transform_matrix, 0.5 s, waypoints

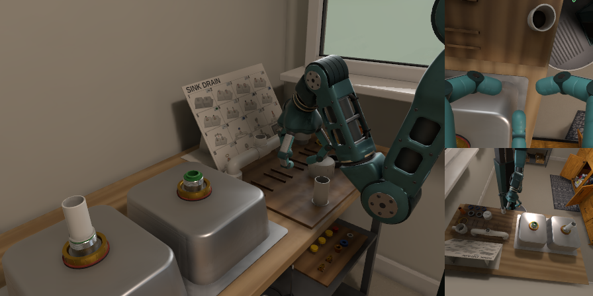R 285 -213 156, 3 -2 -100, -39 92 -3, 46, tips 0 -31 136, 27 16 136, -27 16 136. Base. Camera 431 532 553, 3 -90 -43, -100 -2 -4
matrix: -0.921 -0.389 0.033 0.285 -0.390 0.921 -0.018 -0.213 -0.023 -0.030 -0.999 0.156; gripper: 0.046; thumb: 0.000 -0.031 0.136; index: 0.027 0.016 0.136; middle: -0.027 0.016 0.136
base: 0.000 0.000 0.000

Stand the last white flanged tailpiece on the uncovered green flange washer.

matrix: -0.983 -0.186 0.000 0.205 -0.186 0.983 -0.002 -0.262 0.001 -0.002 -1.000 0.098; thumb: 0.000 -0.032 0.136; index: 0.027 0.015 0.136; middle: -0.027 0.015 0.136
base: 0.000 0.000 0.001
